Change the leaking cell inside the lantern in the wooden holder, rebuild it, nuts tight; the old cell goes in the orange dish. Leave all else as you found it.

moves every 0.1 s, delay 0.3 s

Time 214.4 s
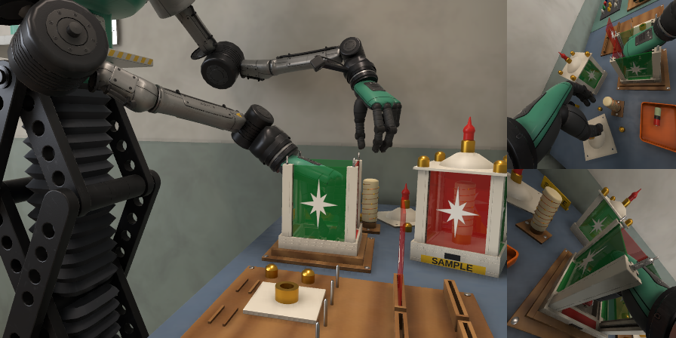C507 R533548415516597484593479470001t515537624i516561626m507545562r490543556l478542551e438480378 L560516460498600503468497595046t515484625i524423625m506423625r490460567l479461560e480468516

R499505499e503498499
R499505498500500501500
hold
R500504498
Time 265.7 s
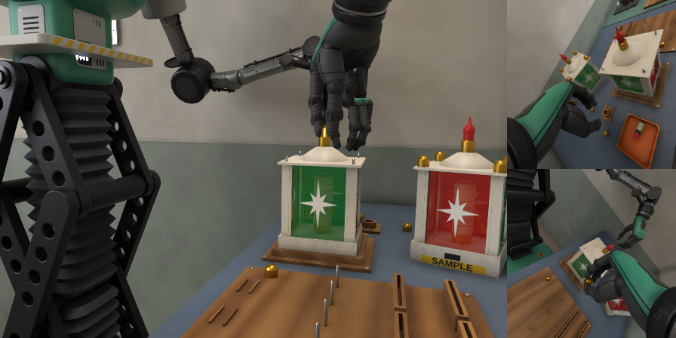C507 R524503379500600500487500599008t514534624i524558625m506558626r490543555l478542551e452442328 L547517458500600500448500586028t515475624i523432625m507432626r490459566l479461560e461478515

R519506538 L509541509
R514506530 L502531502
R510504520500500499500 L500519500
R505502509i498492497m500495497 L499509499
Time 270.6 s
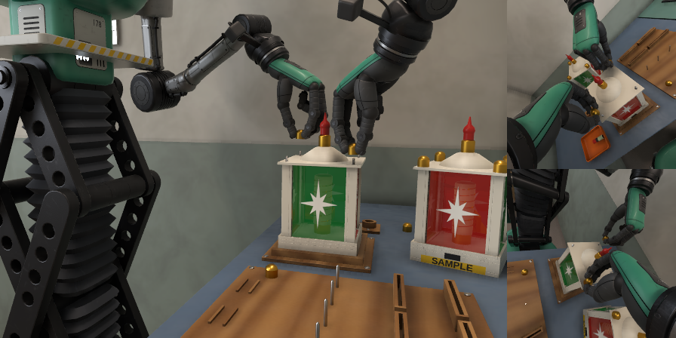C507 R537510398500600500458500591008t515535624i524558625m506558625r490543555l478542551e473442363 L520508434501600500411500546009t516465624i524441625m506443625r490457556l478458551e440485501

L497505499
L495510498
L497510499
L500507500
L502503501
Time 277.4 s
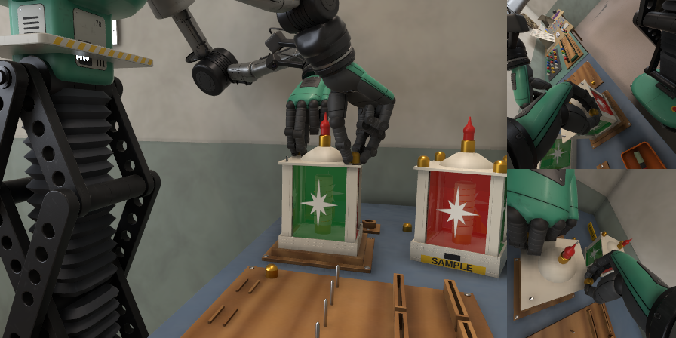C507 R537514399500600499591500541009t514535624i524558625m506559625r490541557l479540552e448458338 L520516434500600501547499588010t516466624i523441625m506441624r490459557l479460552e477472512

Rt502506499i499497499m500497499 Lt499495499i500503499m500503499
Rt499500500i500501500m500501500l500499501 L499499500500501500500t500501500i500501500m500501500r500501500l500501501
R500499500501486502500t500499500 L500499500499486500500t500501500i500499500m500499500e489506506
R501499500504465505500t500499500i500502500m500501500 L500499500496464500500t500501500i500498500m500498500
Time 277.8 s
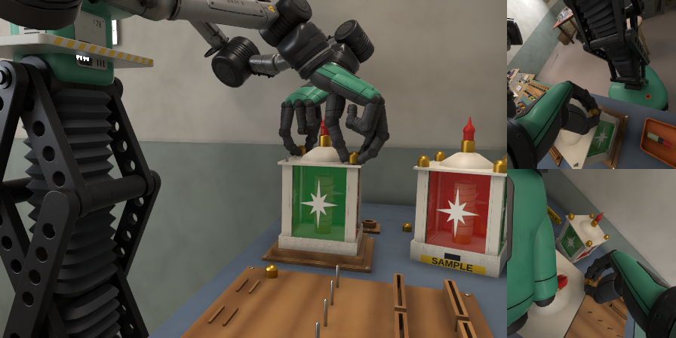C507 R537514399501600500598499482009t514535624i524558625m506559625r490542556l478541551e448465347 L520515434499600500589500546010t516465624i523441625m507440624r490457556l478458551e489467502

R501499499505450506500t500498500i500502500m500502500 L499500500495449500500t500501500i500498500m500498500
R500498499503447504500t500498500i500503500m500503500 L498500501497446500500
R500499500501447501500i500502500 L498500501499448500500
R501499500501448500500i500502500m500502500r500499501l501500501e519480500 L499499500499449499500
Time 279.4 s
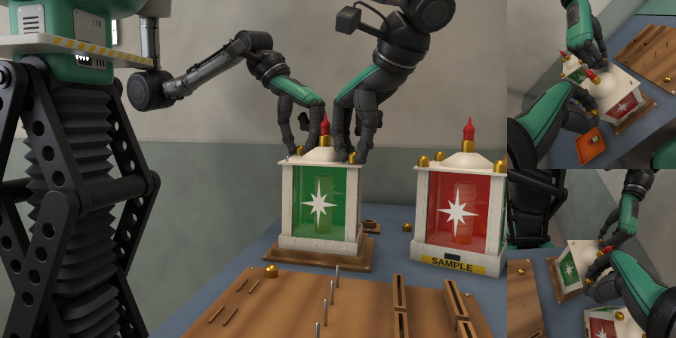C507 R538513399500600500458500591013t515533624i523561625m506561625r490540566l479539560e473443367 L520515434499600500411500546013t514467624i523439625m506439625r490460566l479461560e437485501

R500500500501544500500t501508498e470513453 L500500499500544501500e540485530
R500500500501550500500t501509497r500500497l500500498 L501500500500550501500t500487496m500504499r500500497l500500498
R499499501501553500500t501510497i499495499m500496499r499500497l500500498 L501500500500553501500l500500498e547484513
R498499502501551500500t501511496m500495498l500500498e471516478 L501500500499552501500r500499497l500500498
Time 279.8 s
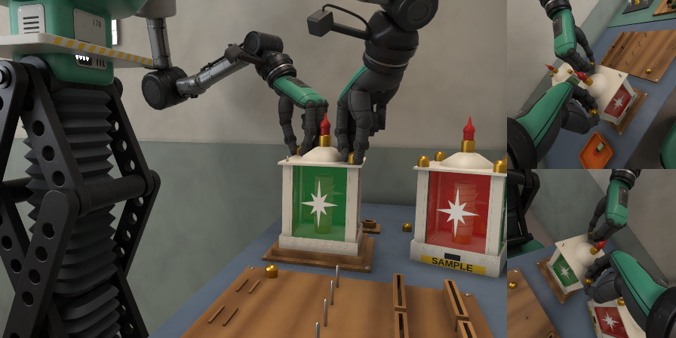C507 R538514399500600499493501600010t515534624i523560625m506559624r491540562l480539556e465448352 L520516434500600501434499575009t516465624i523441625m506442624r490460562l479461556e447482511

R499499502501550500500t502512496i498494498r500501498l500501498e471528494 L501500499499551501500
R500500501501551500500 L500500500500550501500t499487496l500499499
R500499501500551500500 L500500500500550500500
R500499501500554500500r499501499l500501499 L500500500500554500500t498488496r499499499l500499499
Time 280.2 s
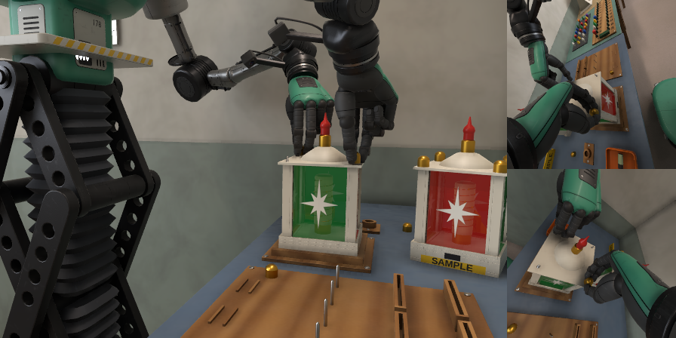C507 R537514399500600499560501580010t514535624i524559625m506559625r490540558l479539553e454452338 L520516434500600501499499600009t517465624i523440625m506442624r490460559l479461553e465476516

R500499501500558500500 L500500500500558501500
R500499501500545500500 L500500500501545501500
R500499500499523500500r500502499l500501499 L500500500501522501500m500505498r500499499l500499499
R500499500 L500500500500505500500
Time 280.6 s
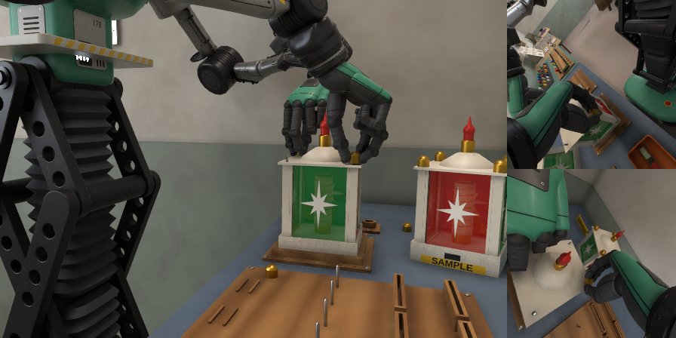C507 R537514399500600500598500522010t515535623i523559625m506559625r490541557l479540552e446463341 L520515434500600500565500576009t517465624i523440625m506442625r490459557l479460552e481471509

hold
Rt502511497 Lt498489496m500504498r500499500
Rt501505499i500498499m500498499 L500499500t499495498i500502499m500502499
Rt500499500i500501500m500501500 L499499500t500501500i500499500m500499500r500501500
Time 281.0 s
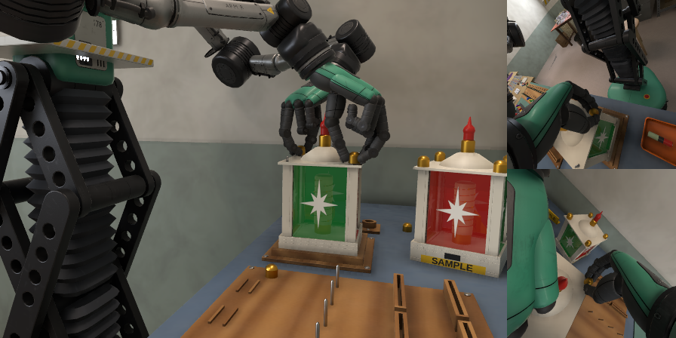C507 R537514399501600500598499481010t515535624i523559625m506559625r490543556l478542551e447468349 L520515434499600501590501544009t516465624i523440625m506441625r490458556l478459551e489468501

Ri500501500 Li500499500r500501500
R500499500t500499500i500502500m500502500 L499499500500499500500t500501500i500498500m500498500
R500499499502484502500t500498500i500502500m500502500 L499499500498483500500t500502500i500498500m500498500
R501499499504461505500m500502500 L499499500495460500500t500502500i500497500m500497500
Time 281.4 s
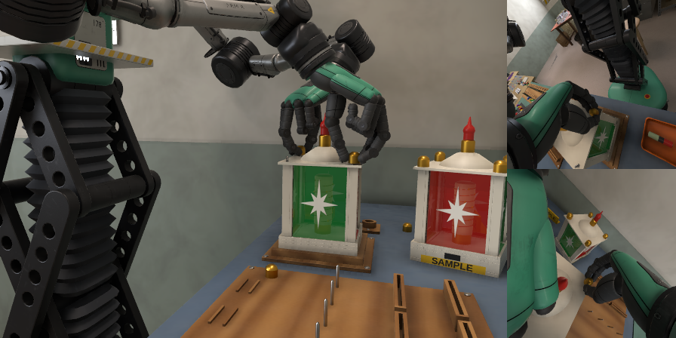C507 R537514399500600500598500481012t515533624i523560625m506560625r490543556l478542551e447468349 L520515434499600500589501545011t516466624i523439625m506440625r490458556l478459551e489468501

R501499499504446506500 L499499501495446500500t500502500i500499500e456515535
R500498499503444503500i500501500m500502500r500499502l500499502 L499499501497444499500
R500498500502445501500t500499500i500501500r500497503l501497503 L499499500499445499500
R501499500501446500500i500502500m500502500r500499505l500499504 L499500500500446499500t500501500m500499500r500501502l500500502
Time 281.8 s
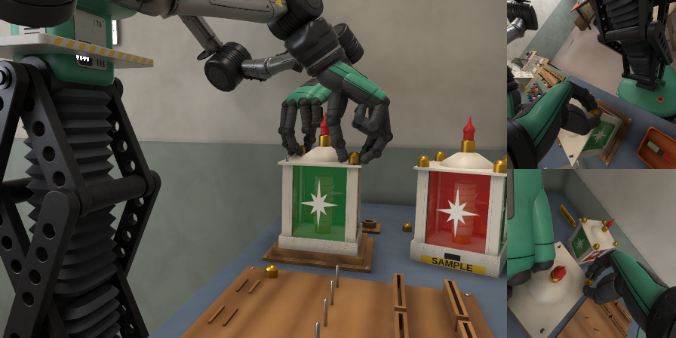C507 R538514399495600502599505515016t515531624i523562625m506562625r490543556l478542551e447465345 L520515434500600497568503573017t516469624i523436625m506438625r490458556l478459551e484470507

R501500501501447500500t500498500r500499503l500499503 L499500499499447500500i500499500r500501506l500501503e452512508
R501500500501445500500r500500502l501499505 L499500499499445499500t499501500r500501506l501502506
R500499501501443500500t500501500m500499500r500499506l501499505e535480536 L499499499500443499500t499499500i500500501m500501500r500501508l501502507e445521478
R499499501502446498500t500504500i500497500m500496500 L500499499500446500500t499496500i500503500m500504500
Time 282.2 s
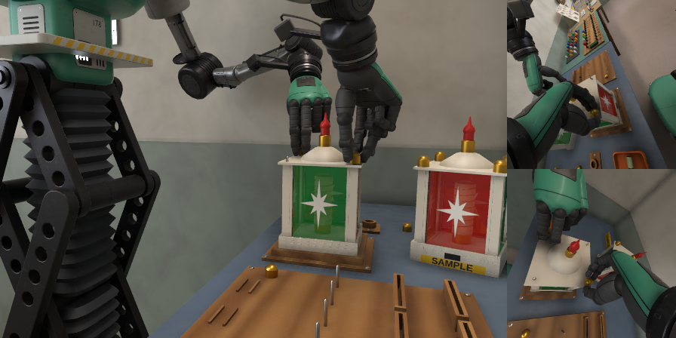C507 R537513399492600498561507579019t515530624i523564625m506564625r490541560l478540554e453456342 L520515434503600498499502600018t516470624i523437625m506436625r490459557l478459552e466474518

R499500499504452496500 L500500500500451503500i500504500r500500503
R499501498506457496500t500504500i500497500m500496500 L501500500500457504500t500496500i500505500m500504500e471512460
R500501499504471498500t500498500i500496500m500496500 L500500499500471503500t500499500i501500500m501500500e487506477
Rm500501500e509488517 Lt501494498i500502499m500502499r500500499l500500499e501501496
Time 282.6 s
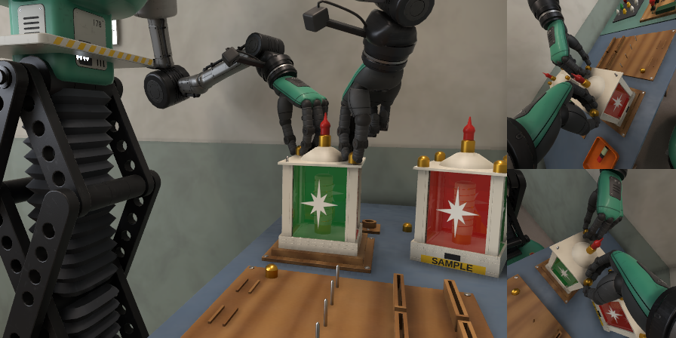C507 R537513399496600495490504599016t515531624i524563625m506562625r490540566l479539559e466449354 L520515434503600500431502573015t515468624i523438625m506438625r490460566l479461559e446482512

R501501500499509500500t499500500i500498500m499500500 L500500500501508500500t502489496i499503498m500505497r500500497l501500497
R500500499500525500500t500506499m500498499r500500499 L500500500501525500500t501493498i499502499m500504498
R499500498500535500500t501511497i499498498m500495498r500500497l500500497 L501499499500535500500i499502499r500500497l501499497
R499500498500541500500t502515495i499496498m500494497l501500497 L501499499500541500500t499493498i499503499m500504499r500500497l501500497
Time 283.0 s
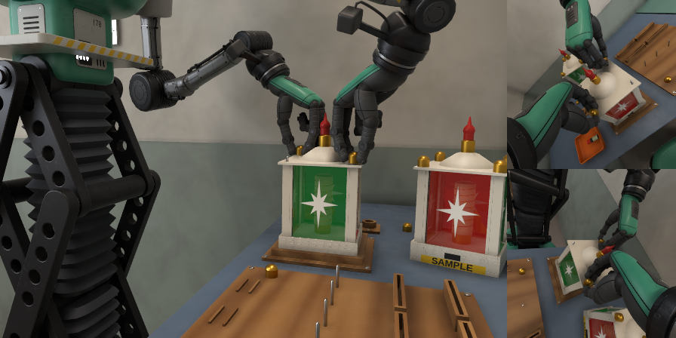C507 R538514400500600500459500591015t515530624i524559625m506560625r490540566l479539560e473443368 L520516433499600500412499547011t515466624i524440625m506439625r490460566l479461559e439485502

R500500500500548499500t502513496r500500497 L500499500500548500500t499491497i500504499r500500497l500500498
R499499501501554499500i499495499m499494498r500500497l501501497 L500499500500553501500t500488496i500504499m499505498r500500497l500500498e548479521
R499499502501554499500r500500497e465518472 L501499500499554501500r500500497l500500498
R499499501501551499500m500495498r500500497l500500498e467528490 L501499500499552501500t500488496i499505499m500506498l500499498
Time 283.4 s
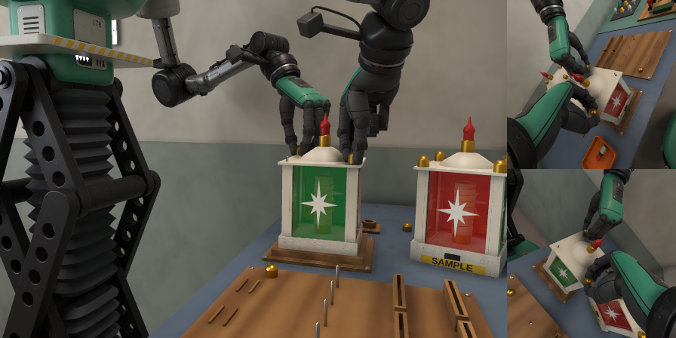C507 R538514399499600499508502600010t514534623i523560624m506559624r490540563l479539557e464450351 L520516434500600501445499583011t516466624i523441624m506440624r490460562l479461555e450481513

R500499501501551500500t503511497r500500497l500500498 L501499500499552501500t499488496r500499498l500499498
R500499501501552500500e479525508 L500499500500552501500
R500499501500554500500 L500499500500554501500
R500499501499558500500r500501498l500501498 L500499500500558501500r499499499l500499499
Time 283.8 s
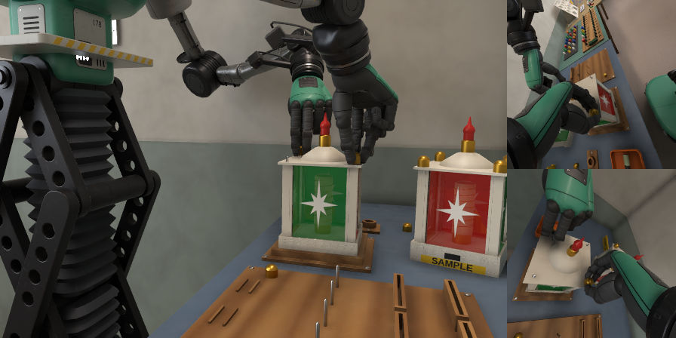C507 R537514399500600499573501569009t513534623i523559625m506558624r490540560l479540554e451457340 L520516434500600501515499599009t516465624i524441625m506441625r490460558l479460553e469473518

R501499500499553499500 L500499500500553501500
R501499500499532499500 L500498500500532500500
R500499500499512500500t502507498i500497499m500497499 L500498499500512500500t500493498i500502499m500504498
Rt500501500i500499500m500499500r500500501l500500501 Lt500499500i500501500m500501500
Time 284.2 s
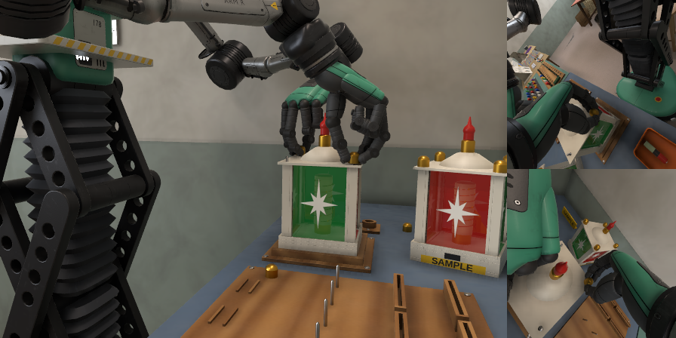C507 R537514399500600500600500499009t514534624i523559625m506559624r491540558l479540552e444467346 L520515434500600501580500561010t515465624i523441625m506440625r490459557l478459551e485469508

R500499499501491501500t500499500i500501500m500501500 L499499500499490500500t500501500i500499500m500499500
R501499499503468504500t500498500i500502500m500502500 L499499500496468500500t500501500i500499500m500498500e475511522
R501498499504449506500t500498500i500502500m500502500 L499499501495449500500t500501500i500498500m500498500
R500498500503443504500t500498500i500503500m500503500 L499499501496443500500t500502500i500497500m500497500
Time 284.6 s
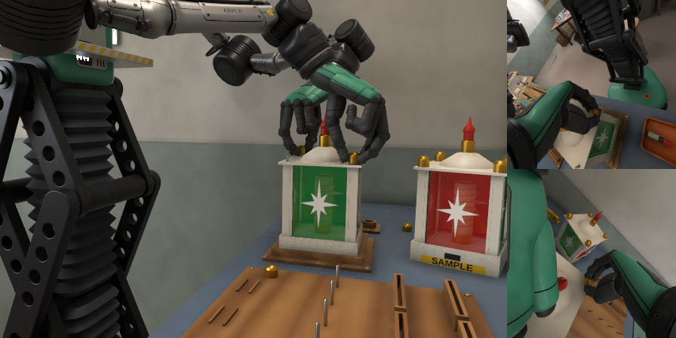C507 R537514399500600500598500482011t513533624i524560625m506559625r491540557l478541552e445470352 L520515434499600500589500545011t516467624i524441625m506440625r490459557l478459551e490467502

R500498500502444501500 L499500501498444499500
R500500500501445500500i500501500l500499500 L498500500499445499500
R501500500500445500500m500501500r500500502l500500502 L499500499500445499500r500500502l500501501e453511514
R500500500500443500500t501499500i500501500m500501500l500500502 L499500499500443500500t500501500i500499500m500499500r500500504l500500503
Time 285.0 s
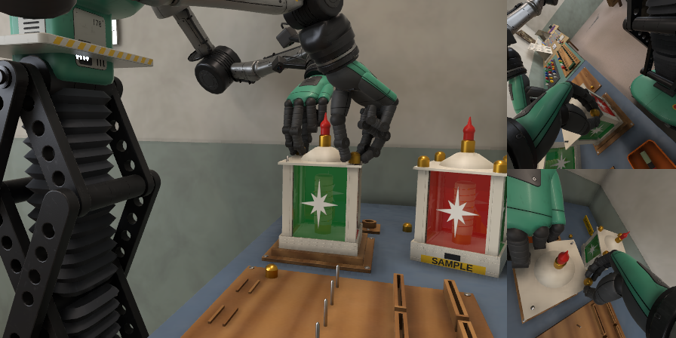C507 R537514399493600501588506546016t514531624i524562625m506562625r491540558l478541552e447463343 L520515434501600496541503591017t515469624i524438625m506437625r490459557l478459551e477471514

R500500501501440500500t501500500i500500501r499500508l501499506e539475533 L499500498499440499500t500499500i500500501m500501500r500501508l501502508e444522483
R500500501502444499500t501504500i500496500m500496500l501498506 L500500499499443500500t500495500i500504500m500505500r500501507
R500499500504451497500 L500500500500450502500t500495500i500505500
R498500499505456497500i500495500m500496501 L501500500500456504500t500496500i500505500m500505500r500500502l500500502
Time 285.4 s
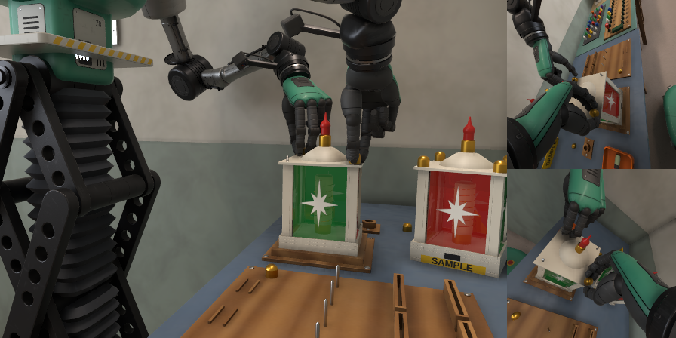C507 R537514399494600495530506595018t514530624i524563625m506563625r491540560l478541554e457456347 L520515434503600499465502594019t515470624i524437625m506436625r490459560l478459553e459475520

R499500499504469498500t501500500i500499500m500501500 L500500499500469503500t500497499i500501499m500500499
R500500499502486499500t501506498i499497499m500499499r500500499l500501499e510487518 L500500500501485501500t502492497i499503498m500502498r500500498l500500498
R501501499500507499500t501512497i499496498m500496498r500500497l501500497 L500500500501506500500t503486495i499505498m499505497r500500497
R500500499499524500500t500512496i499495498m500495498l501500497 L500500499501524500500l501500497
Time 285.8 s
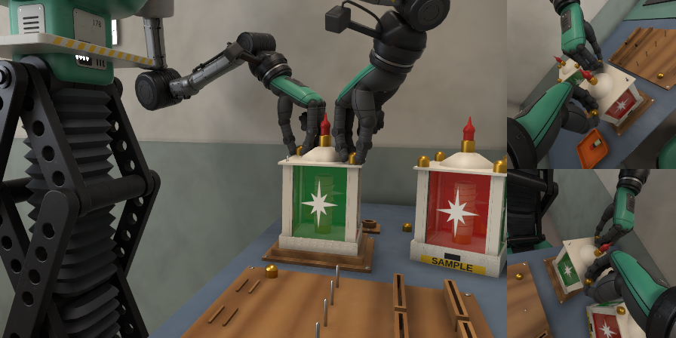C507 R537513399500600499464501593012t515532624i524559626m506560626r490540566l479539560e470447363 L520515433500600500414500552012t514468625i524441626m507440626r490460566l479461559e441484506

R499500500500534500500t499508498r500500497l501500497 L500499499500534500500i499507498r500500497l501499497
R500500500501540500500t500507498r500500497l501500497 L500499499500540501500r500500497
R500500500501547500500t501508498 L501499500500547501500l500500498e542483528
R500500500500553500500r500500497l500500498 L501499500500553501500t500488496r500500497l500500498
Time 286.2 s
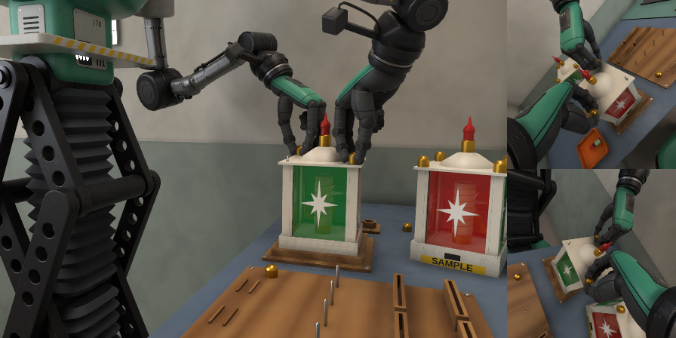C507 R537514399500600499478501597010t515534624i524559625m506560625r490540563l479539557e470447360 L520516434500600501422499563009t515465624i524441625m506441624r490460563l479461557e442484506

R499499501501554500500t501509497l500500498e464520473 L501499500500555501500
R499499501501553499500t501511496i499494498m500495498r500501497l500500498e464531492 L501499500500554501500r500499497l500499498
R500499500501553499500t501512496l500501498 L501499500499553501500e542490485
R500499500500554500500r500501498e478527512 L500499500499554501500
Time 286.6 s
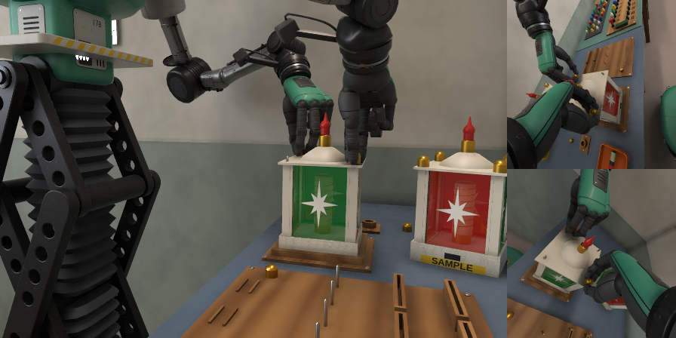C507 R537514399500600498543502590010t515534624i524559625m506560625r490540560l479539554e457454344 L520516434500600501478499598008t516465624i524442625m505442624r490460560l479460554e459477517

R500499500500556500500r500501498l500501499 L500499499500556501500t499488496r500499499l500499498
R501499500500560500500l500501499 L500499500500559500500
R501499500500552500500 L500498500500551500500
R501499500499530500500r500502499l500501499 L500498500500529500500r500499499
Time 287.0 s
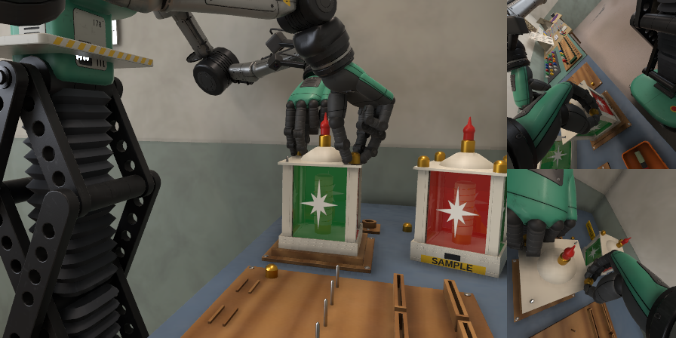C507 R537514399500600500593500537009t515535624i524558625m507560625r490541557l479540552e445465343 L520516434500600500551500586008t516465624i524442625m505442624r490459557l478459552e476472513

Rt501507498i499497499m500497499r500501500 Lt500494498i499503499m500502499
Rt500501500i500499500m500499500r500499500l500500501 L499499500t500499500i500501500m500501500r500501500
R500499499501489502500t500499500i500501500m500501500l500499501 L499499500499489500500t500501500i500499500m500499500r500501501
R500499499504466505500t500499500i500502500m500502500r500499500 L499499500496466500500t500501500i500498500m500498500
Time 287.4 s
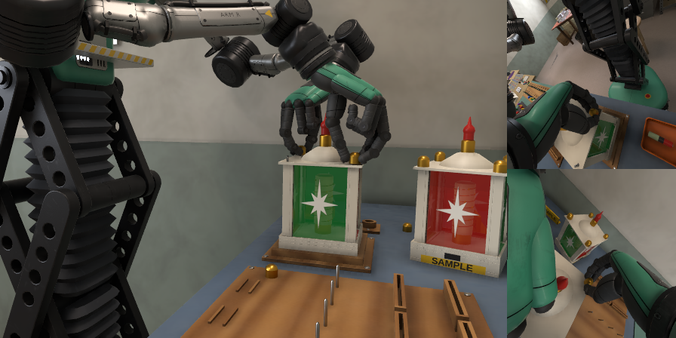C507 R537514399500600500598500481009t515534624i524558625m507559625r490542556l478541551e443473354 L521515434500600500589500545008t515465624i524442625m505441624r490458556l478458551e489468502

R501499499504448506500t500499500i500503500m500503500 L499499501495447500500t500502500i500498500m500498500
R500498500503441503500t500498500m500503500 L498499501496441500500i500498500m500498500e452513536
R500498501502441501500i500502500 L499499500498442500500
R500499500501442500500r500500501 L499500500499443499500t500501500i500498500m500499500r500500501l500501501
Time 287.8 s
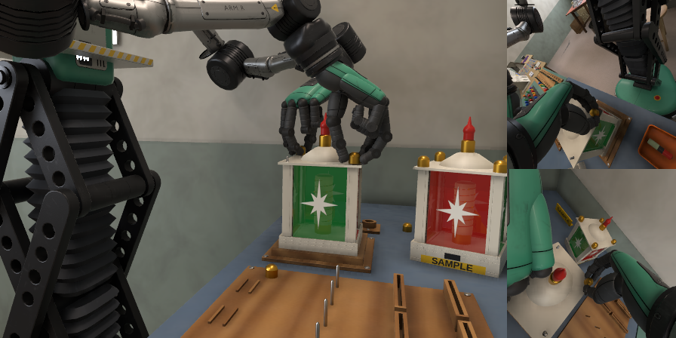C507 R537514399495600502599504510014t515532624i524560625m507561625r490541556l478541552e443471351 L520515434500600497572502569013t515468624i524439625m505440624r490459557l478458551e485469506

R501500500501442500500t500499500i500502500m500501500r500500503l500500503 L499500499500442499500m500499500e451512512
R501500501501440500500t500499500r500499504l501499503 L499500499500440499500t500501500m500499500r500500502l501502502
R500499502501440500500t500502500i500498500m500498500r500499508l501499507 L499500499500439499500t500498500i499502500m501501500r500501508l501502508e443523477
R499499501503445499500t500504500i500496500m500496500l501499506 L500500499500445501500t500496500i499504500m501503500
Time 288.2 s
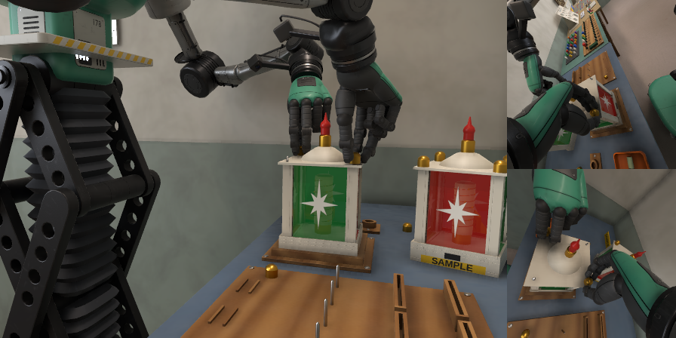C507 R537514399493600498561506579018t515530624i524562625m507564625r490541557l478540552e451462345 L520515434503600497500503600016t515469624i524437625m505438625r490459557l478459551e467473519

R499499500505452497500 L501500500500452503500m501503500
R499500499505459497500t500504500i500496500m500496500 L501500500500459503500t500499500i500504500m500504500
R500500500503474497500t500502499i499500500m500499500 L500500500500474502500t500498499i500501500m500501500
R500500500501492499500t500508498i499498499m499498499r500501498l500500498e506491507 L500500500501491501500t501492498i499503499m500502499r500500498l500499499
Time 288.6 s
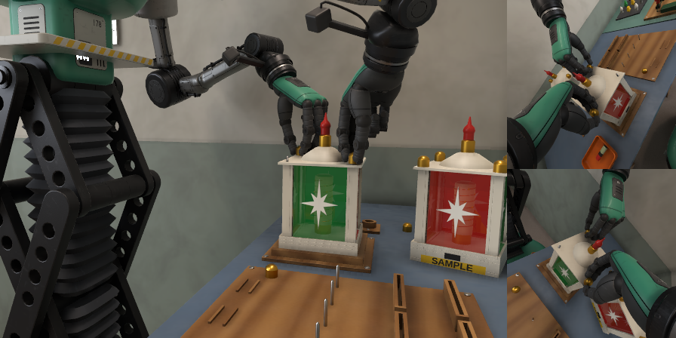C507 R537514399496600496487503599014t515532624i524561625m507561625r490540565l479539559e465452357 L520515434502600500429502570013t515467624i524439625m506439625r490460565l479461559e446481512

R500501499500513500500t500513496i499495498m499496498r500500497 L500500500501512500500t502486496i499504498m499505498r500500497l501500497
R500500500500528500500t500513496l501500497 L500500500501528500500i499505498m499505497l501500497
R499500500500536500500t500511497m500495498r500500497l501501497 L501500500500536500500t501487496i499506498m500506498r500500497l501500497
R500500500500543500500i499495499m500494498r500500497 L501500499500543500500r500500497e537485531
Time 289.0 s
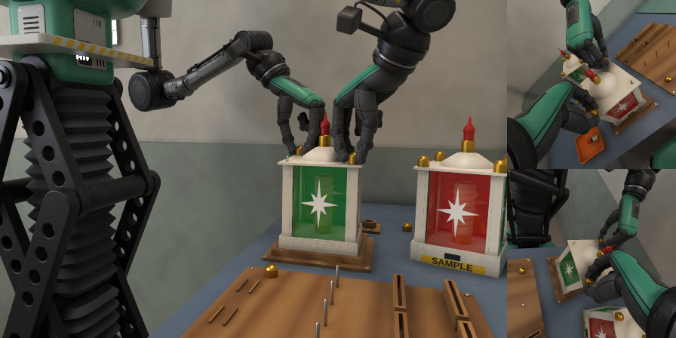C507 R538514399500600500460500592011t516534624i524560625m506560625r490540564l479539559e472445368 L520515433499600500412499547011t515466624i523441625m506440625r490460565l479461559e438485502

R500500500500551500500l500500498 L500500499500552500500l500500498
R500499501501556500500t502512496m500493497r500500497l500500498e458529472 L500499500500557501500r500500497l500500498e550481518
R500499501501556499500i498495498l500500498e459532487 L501499500499557501500
R500499500501556499500r499501497l500501498 L501499500499556501500r500499497l500499498
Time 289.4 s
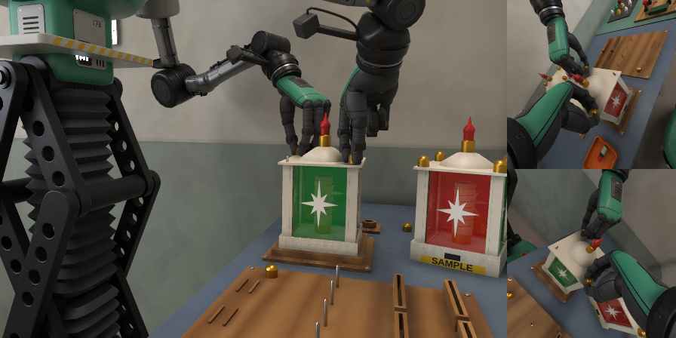C507 R537514399500600499513501599009t514535624i524558625m506560625r491540561l479540555e462454352 L520516434500600501448499586009t516466624i523441625m506441625r491460561l479461555e450481513

R500499500500556500500l500501498 L501499500500556501500
R500499500500557500500 L501499500500558501500
R501499500500559500500 L500499500500560501500r499499499l500499499
R501499500500558500500i499494498r500502499l500501499 L500499500500558501500
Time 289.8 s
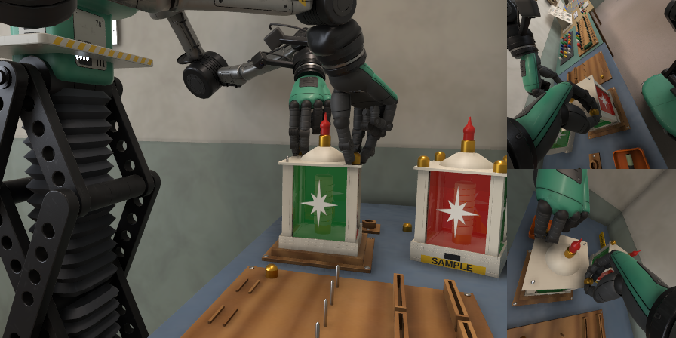C507 R537514399500600499579500561009t515535624i523559625m506560625r490541558l479540553e446465345 L520515434500600501524499597009t516465624i523441625m506441625r491460558l479460553e469474516

R501499500499539500500e502509525 L500499500500538501500
R500498499499517499500 L500499500500516501500m499506497r500499499l500499499
R500498499
hold
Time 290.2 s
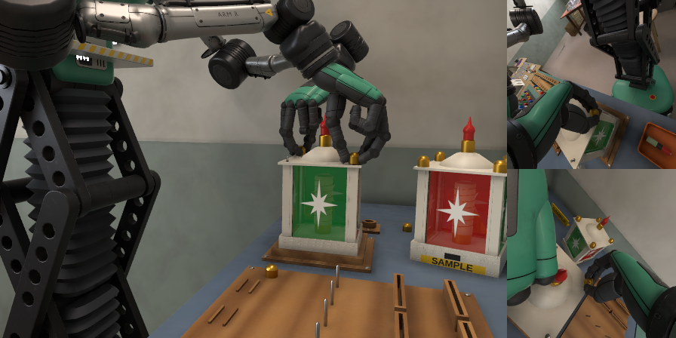C507 R537514399500600501599500487009t515535624i523558625m506559625r490542556l478541551e441474354 L520515434500600501586500550009t516465624i523441625m506441625r490459557l478459552e487469505

Rt501510497i499496499m500496498 Lt500491497i499504499m500504498r500499500
R501499499t500503499i500499499m500499499 L499498500t500497499i500501499m500501499r499500500
Rt500499500i500501500m500501500 Lt500501500i500499500m500499500r500501500
Rt500499500m500501500 Lt500501500i500499500m500499500r500501500
R500499500500496501500t500499500i500502500m500502500 L500498500499496499500t500501500i500498500m500498500
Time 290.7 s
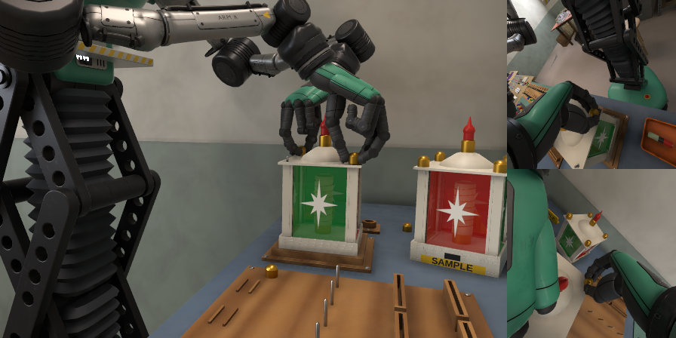C507 R537514399501600500598499481009t515534624i524558625m506559625r490543556l478542551e441474356 L520515434499600501589501545009t515465624i523441625m505441625r490458556l478458551e489467502

R500500500502475504500t500499500i500503500m500503500 L500499500497476500500t500502500i500497500m500498500e481509517
R501500500504453507500t500498499i500503500m500503500 L499499501494453500500t500502500i500497500m500497500
R500499499504442505500 L498500501495441500500t501502500m500498500
R500498500503440502500t500499500 L499500501498440499500r500500502l500501501
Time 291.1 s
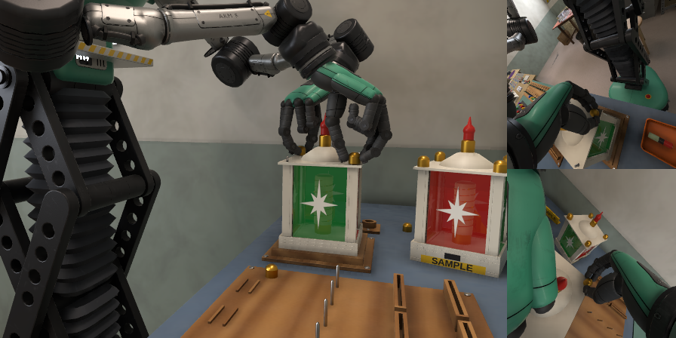C507 R537514399500600500599500486014t515531624i524560625m506561625r490543556l478542551e442474356 L520515434500600500587500549014t515468624i523439625m505438625r490459556l478458551e489467502

R500499500501440500500r500499502l500499501 L499500500499440499500t500501500i500499500r500501504l501502503e449511524
R501499500501439500500i500501500m500501500r500499504l500500503 L499500499500440499500m501499500r500501503l501502505
R500499501501438500500l500499504 L499500499499439499500r500501506l500500504e444517498
R500499501501438500500t500501500i500500501m500500501r500499508l501498507 L499500499499438499500t500499500i500501500m501501500r500500507l500501506
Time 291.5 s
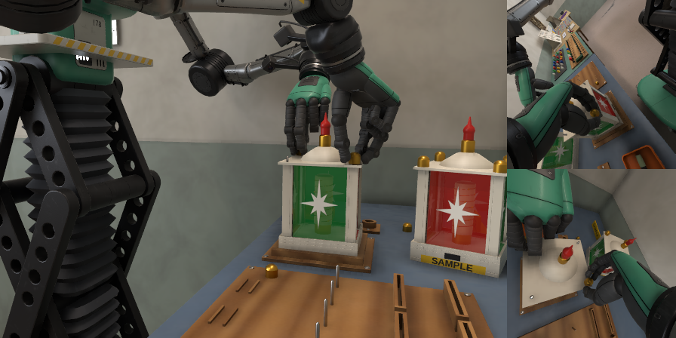C507 R537514399493600500580506560019t515530624i524563625m506563625r490543556l478542551e447466346 L520515434502600496526503597018t516470624i523436625m505436625r490459557l478459551e473473516

R499499501502444499500t500505500i500497500m500496500 L500500500500443501500t500495500i500504500m500504500
R499500501504451498500i500496500m500496500 L501500500500451503500r500500503e458519457
R499501500506457497500t500504500i500495500m500495500 L501500500500457504500t500496500i500504500m500504500
R499500500504471497500t500501500i499500500m500501500 L500500499500470502500t500499500i500501500m500499500
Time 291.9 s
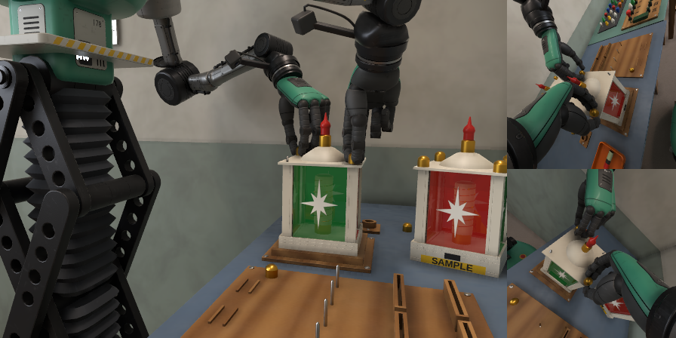C507 R538514399495600494507506600019t515530624i524564626m506564625r490541563l478540557e461456353 L520515434504600499445503583018t515470624i523436625m507436625r490460565l478461558e451479516

Rt501506498i499498499m500499499r500500499l500500499 L500500499501487501500t501494498i500502499m500502499r500500499l501500499
R500500500500509500500t501512496i499496498m500497498r500500497l501500497e494506484 L500500499501509500500t502488496i499504498m500504498r500500497l501500497
R500500500500526500500t501514495i499495498m500495498 L500500500501526500500t502486495i499506498m500506498
R500500500500536500500t501512496r500500497 L500499500500536500500r500500497l501500497
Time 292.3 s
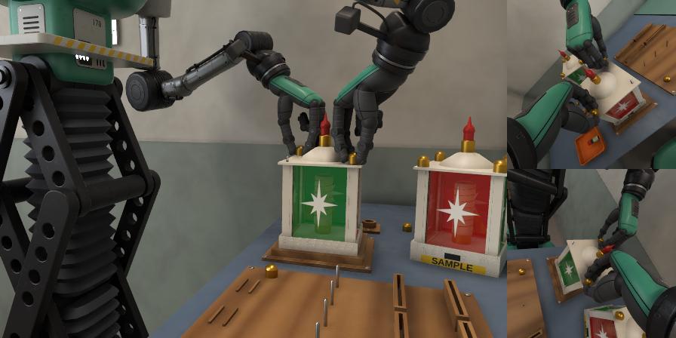C507 R537514399500600500458501591013t515532625i523560625m506560625r490541566l479539559e472446368 L520515434500600500411500546013t514467625i524439625m506439625r490460566l478461560e437485501

R500499500501543500500t501508498i500496499m500497499r500500497l501500498 L500499499500543500500i499507498r500500497l501500497
R500499500501551500500l500500498 L500499499500551501500r500500497e547483530
R500499500500556500500r500500497l500500498 L500499499500556501500r500500497l500500498
R499499501501555500500t501510497m500496499l500500498 L500499499499555501500r500500497l500500498e549484507
